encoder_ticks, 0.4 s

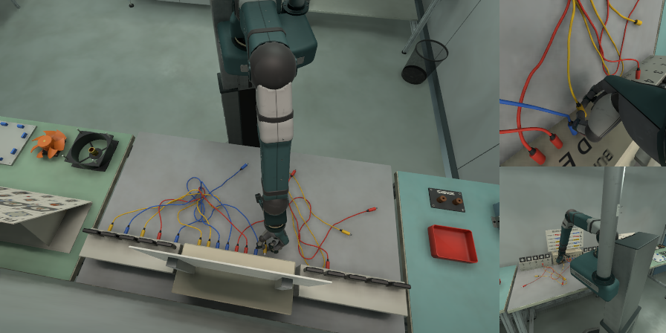R joints 4 72 84 -4 -95, 670 -74 42, 38 -63 -68, 27 78 -56, 2, tips 18 34 106, 19 56 108, 7 45 63. Torso joints 867. Base. Camera 790 -131 943, -44 6 -90, 17 98 -1
2089,2862,3006,2004,968,2,18,34,106,19,56,108,7,45,63,867,0,0,2048

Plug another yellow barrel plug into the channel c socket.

2090,2865,2970,2072,998,0,19,42,102,20,49,103,7,45,63,867,0,0,2048
